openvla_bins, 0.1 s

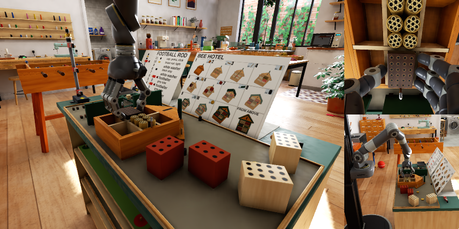R -148 -19 628, -3 94 35, -77 20 -60, 58, tips 0 -42 176, 30 39 178, 0 39 178, -30 40 178. Camera 309, 0 -93 -36

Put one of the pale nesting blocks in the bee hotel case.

128 125 126 128 129 128 104 128 124 128 128 131 128 128 131 128 128 131 128
